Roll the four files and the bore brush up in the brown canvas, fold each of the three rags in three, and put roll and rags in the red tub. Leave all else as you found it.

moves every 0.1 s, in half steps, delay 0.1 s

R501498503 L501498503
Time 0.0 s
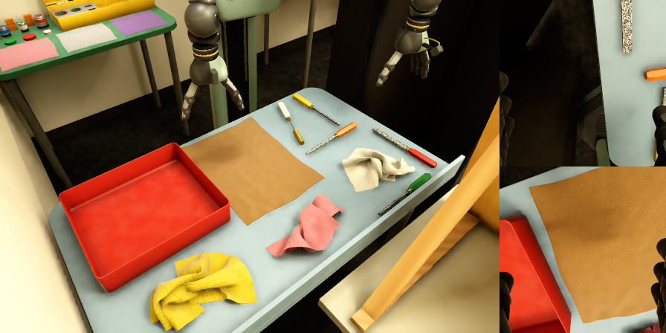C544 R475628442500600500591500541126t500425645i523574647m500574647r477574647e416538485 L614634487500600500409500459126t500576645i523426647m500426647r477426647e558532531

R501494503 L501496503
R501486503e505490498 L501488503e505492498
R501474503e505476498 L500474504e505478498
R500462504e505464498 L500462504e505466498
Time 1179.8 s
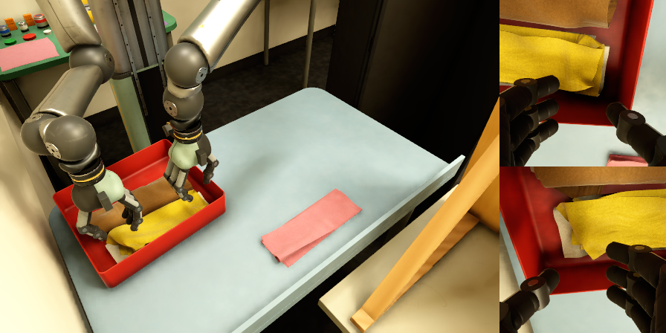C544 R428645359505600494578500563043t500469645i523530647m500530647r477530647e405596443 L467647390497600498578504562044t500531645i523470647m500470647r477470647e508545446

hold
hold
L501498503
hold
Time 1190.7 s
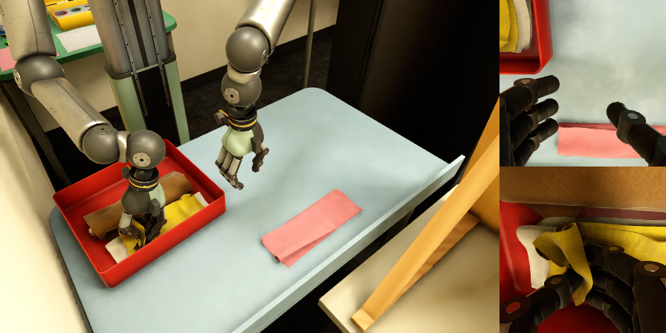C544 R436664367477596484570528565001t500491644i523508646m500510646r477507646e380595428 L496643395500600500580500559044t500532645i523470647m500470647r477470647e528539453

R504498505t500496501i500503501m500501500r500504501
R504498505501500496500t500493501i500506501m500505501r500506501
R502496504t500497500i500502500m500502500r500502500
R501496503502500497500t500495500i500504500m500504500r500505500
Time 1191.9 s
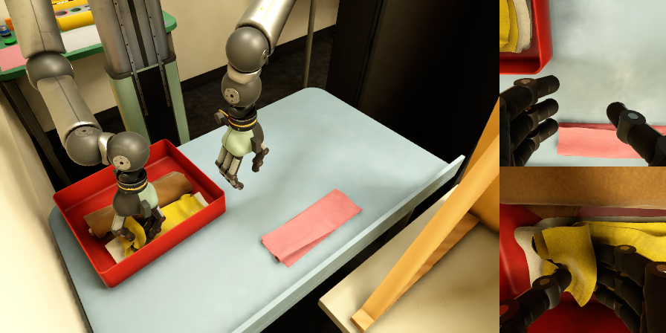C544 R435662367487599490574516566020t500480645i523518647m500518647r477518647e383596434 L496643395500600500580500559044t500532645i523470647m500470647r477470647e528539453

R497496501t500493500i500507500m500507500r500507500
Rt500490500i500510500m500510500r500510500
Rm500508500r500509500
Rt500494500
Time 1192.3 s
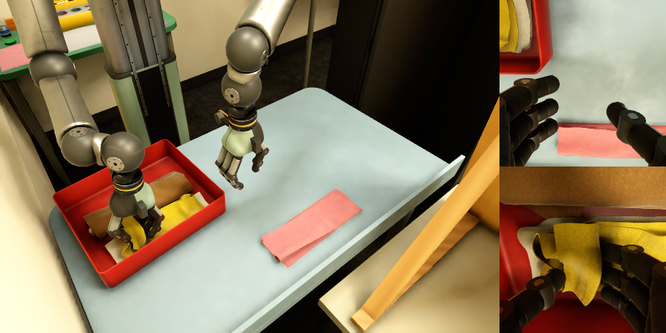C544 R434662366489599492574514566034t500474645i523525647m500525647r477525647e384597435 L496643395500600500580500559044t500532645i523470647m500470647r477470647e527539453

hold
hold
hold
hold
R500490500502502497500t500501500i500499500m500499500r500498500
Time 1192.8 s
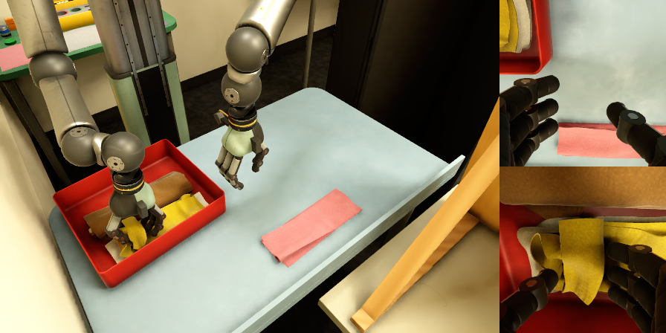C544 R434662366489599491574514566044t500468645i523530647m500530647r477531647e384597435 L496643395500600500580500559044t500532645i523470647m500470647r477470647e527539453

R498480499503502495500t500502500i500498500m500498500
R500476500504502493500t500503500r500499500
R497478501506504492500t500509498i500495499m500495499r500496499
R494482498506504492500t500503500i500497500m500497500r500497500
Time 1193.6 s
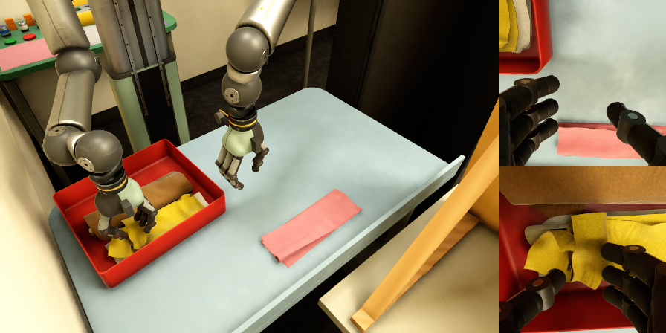C544 R432656365500600500577500564029t500477644i523523646m500524646r477525646e397597441 L496643395500600500580500559044t500532645i523470647m500470647r477470647e527539453

R494496498503500495500t500505499i500497500m500496500r500497500
Rt500499500i500500501m500501500r500501500
Ri500499500m500499500r500499500
Rt500497501i500501500
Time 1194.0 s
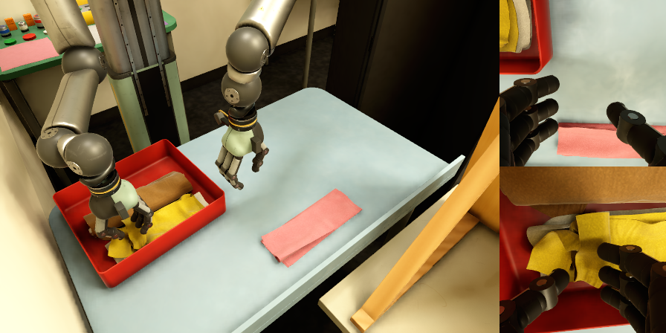C544 R431656364503600502577496564027t500478644i523522647m500523646r477524646e401597442 L496643395500600500580500559044t500532645i523470647m500470647r477470647e527539453

hold
Rt500500501i500498500
R499500502498500503500i500499500m500501500r500501500
R497502501494500508500t500505499i500497499m500498500r500498500
R494506501491502511500t500501500i500498500m500499500r500499500
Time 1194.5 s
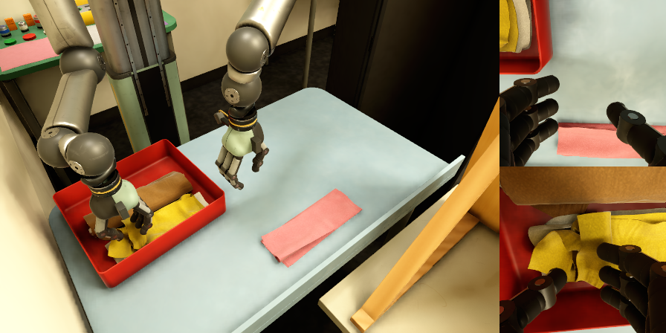C544 R431656364501600501577499564029t500476645i523522647m500523646r477523646e400597441 L496643395500600500580500559044t500532645i523470647m500470647r477470647e528539453

R493508503488500514500t500504500i500495500m500496500r500496500
R494510501488500514500t500504500m500496500r500496500
R496512502489500512500t500505500i500496500m500496500r500496500
R496514502493500510500i500497500m500496500r500496500
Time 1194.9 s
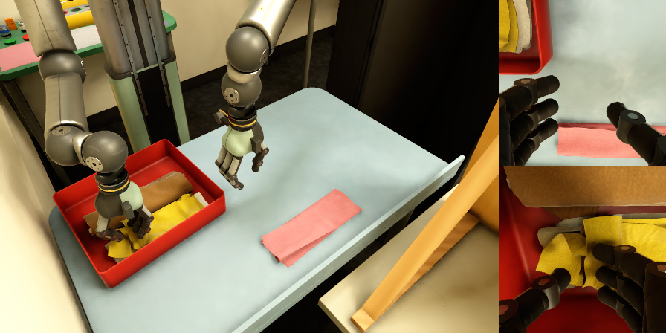C544 R430658364492600494577510563022t500480645i523518647m500520646r477520646e388597438 L496643395500600500580500559044t500532645i523470647m500470647r477470647e528539453

R499516502494500508500m500496500r500496500
R500516500494500506500t500504499i500497500m500498500r500498500
R499516502495500504500t500501500i500499500
R496514502498500503500t500502500i500499500
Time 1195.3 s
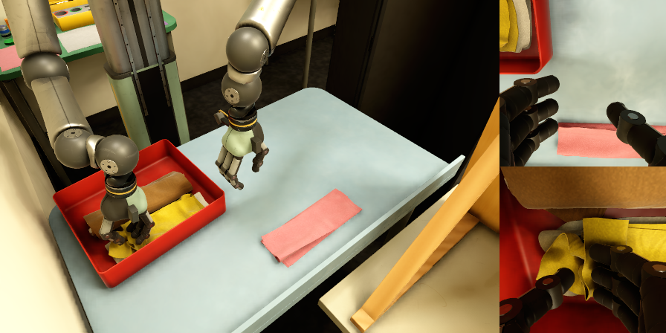C544 R429662363485598489576519562014t500484644i523514647m500516646r477516646e381596433 L496643395500600500580500559044t500532645i523470647m500470647r477470647e528539453

R496510502t500499500i500501500r500499500
R496506499499500502500
R493502496
R490500493i500502500
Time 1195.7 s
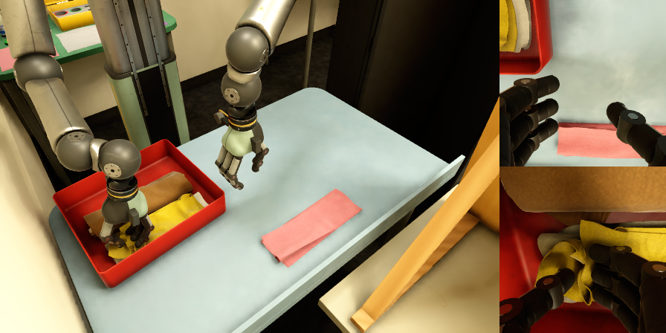C544 R428665363483598488576521562014t500484644i523514646m500516646r477515646e378595431 L496643395500600500580500559044t500532645i523470647m500470647r477470647e528539453

R487500491
R487500491r500500501
R487500491
R490500493i500500501
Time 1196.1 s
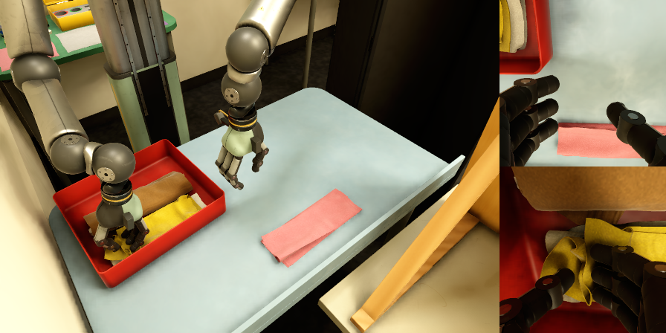C544 R425665361483598488575521562014t500483644i523516646m500516646r477515647e377595430 L496643395500600500580500559044t500532645i523470647m500470647r477470647e528539453

R492500497m500499501
R496498499r500499500
R499498502
hold
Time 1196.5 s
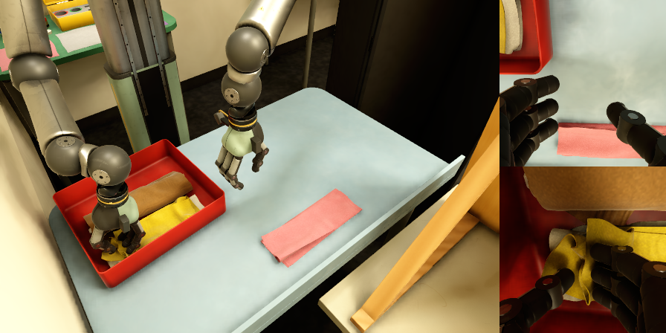C544 R424665360483598488575521562014t500483644i523515647m500515647r477515647e376595429 L496643395500600500580500559044t500532645i523470647m500470647r477470647e527539453

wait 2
Rr500501500
Rm500500499
hold
Rt500501501i500499500m500499500r500499500 L496498502t500497500i500502500m500502500r500502500
R501498503501500498500t500501499i500498499m500498499r500498499 L482500498t500498500i500501500m500501500r500501500
Rt500505498i500496498m500496499r500496498 L462500492499498502500t500495499i500502500m500502500r500503500
R501500503502500497500t500499500i500499500m500501500r500499500 L437500487498496503500t500498500
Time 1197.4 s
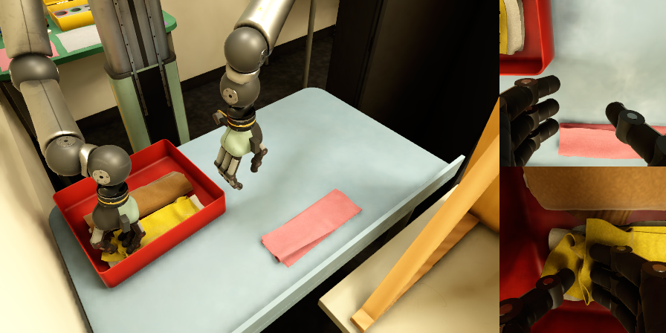C544 R424665360484598488576520562012t500484645i523515647m500514647r477514647e377595429 L494643395500600500580500559042t500530645i523471647m500471647r477471647e526539453

R499500502502500497500t500502500i500499500m500499500r500499500 L420502483t500495500i500505500m500505500r500505500
R501500503503500495500t500498501i500501501m500500501r500501501 L418502482498498503500t500495500i500505500m500508500r500506500
R503498502503500495500t500502501i500498501m500498501r500498501 L425504486498496503500t500495500i500506500m500510500r500507500
R503498502502500497500t500501500i500499500m500499500r500499500 L441510492496496502500t500495500i500505500m500505500r500506500
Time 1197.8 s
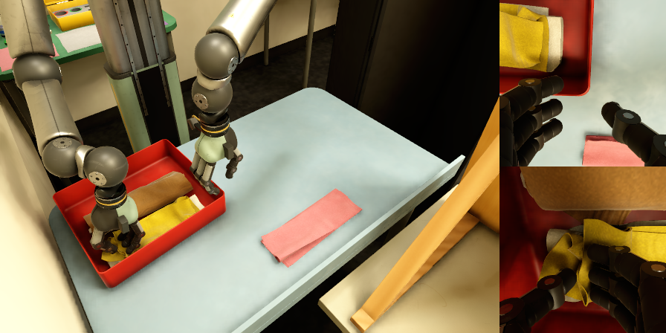C544 R424665360486599490576517563009t500485644i523513646m500513646r477513646e378595430 L479644391498600499579502561033t500526645i523475647m500475647r477475647e516542448

R502498504502500497500t500500501m500499500r500499500 L455516496496498502500t500495500i500505500m500505500r500506500
R502498504502500497500t500503500i500498500m500498500r500498500 L461524501497498505500t500495500i500505500m500505500r500506500
R502500504502500497500t500502499i500498499 L463530502t500495500i500505500m500505500r500506500
R501498503502500497500t500506498i500496499m500497499r500497499 L467532502496500502500t500495500i500505500m500505500r500505500
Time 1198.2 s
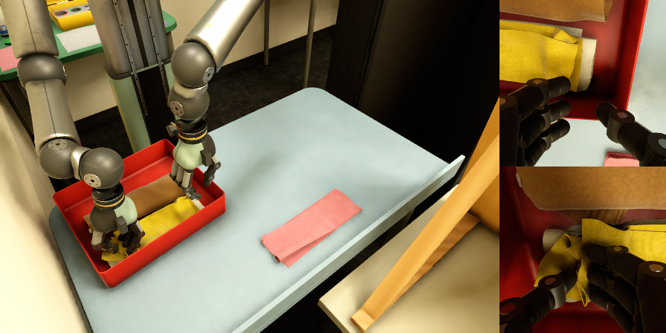C544 R425665360489599492576513563007t500486645i523512646m500511647r477511646e380596431 L467648389495600497578505563021t500520645i523481647m500482647r477482647e509545446

R501498503t500508496i500495498m500495498r500495498 L470530502496500502500t500495500i500505500m500505500r500505500e475514498
R501498503501500498500t500507497i500496499 L479524503498498503500t500497500i500502500m500501500r500501500
L487516501t500496499i500502499m500502499r500503499
Rt500503499 L496506502t500499500i500502500m500502500r500501500
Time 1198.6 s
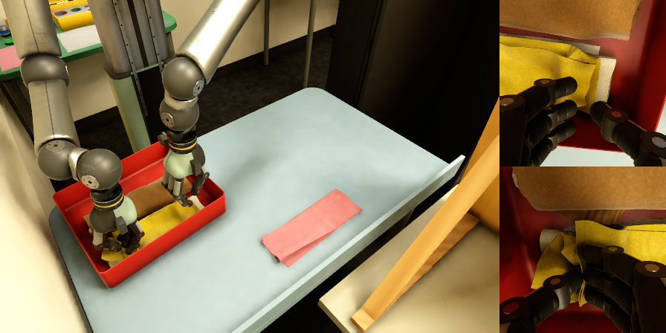C544 R425666360491599494577511563000t500492642i523507645m500508646r477507645e381596432 L461655389494600495577508563010t500515645i523486647m500487647r477488647e504549446

L498500503t500498500i500501500m500501500r500502500
Lt500496498i500502499m500502499r500503499
R501498503 Lt500499500i500501500m500501500r500501500
Li500501500r500499500
Lr500499500
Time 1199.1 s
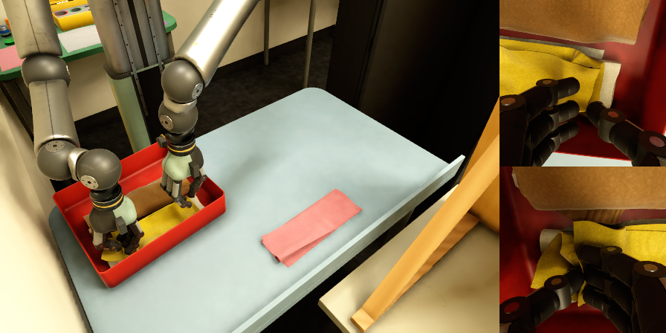C544 R425666360491599494577511563000t500492642i523506645m500509646r477506645e382596432 L460656389493600495577508564006t500513644i523488646m500489646r477489647e503550446

hold
Rt500501500
Rr500500501
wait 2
L498508499499500502500
L495518497498500503500t500496499i500501500m500502500r500502500
L493526496497500505500t500499500m500501500r500501500
L492530494495500504500t500499500
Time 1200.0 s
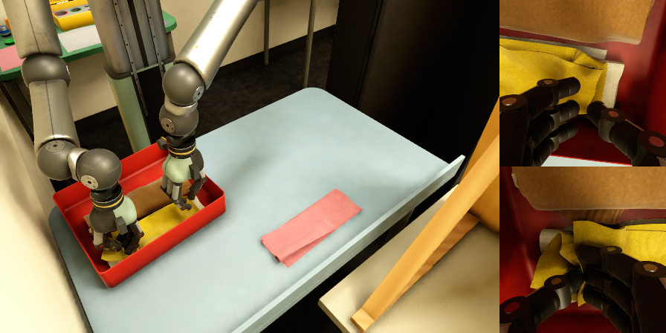C544 R425665360491599494577511563000t500492643i523506645m500508646r477506646e382596432 L460658388492600495577509564005t500513645i523489646m500490647r477490646e501551446

L495526497t500496498i500502499m500502499r500502499
L499522502t500501500i500499500m500501500r500499500
R501496503 L503520502t500498500i500501500m500502500r500501500
R501494503497500501500 L502518501t500496498i500502499m500502499r500502499
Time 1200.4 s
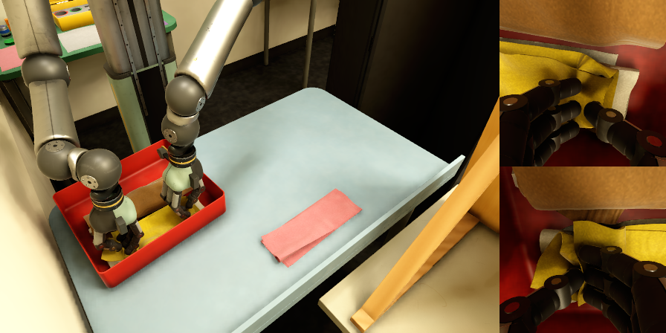C544 R425665360491599494577511563000t500492643i523506645m500508646r477506646e382596432 L458663387490599493576512563002t500510644i523490646m500491646r477491646e498554447

R501492503 L499514502t500495498m500502499
R499492502499500502500 L501508503t500502501i500500501m500498500r500499500
R500490500498500503500 Li500498501m500499501
R500490500498500503500 L502500504t500500501i500499500m500501500r500499501
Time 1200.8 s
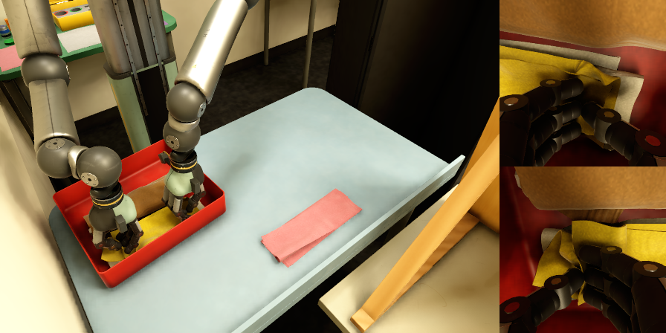C544 R425665360491599493577512563000t500492643i523506645m500508646r477506646e381596433 L458667387490599493576512563000t500508643i523491645m500492646r477493645e495556448

R497488501497500505500 Lt500496498i500502499m500503499r500501500
R496488499497500505500 L502500504t500496498r500502500
R496490499497500505500 Lt500497499
R497492501 L502498504
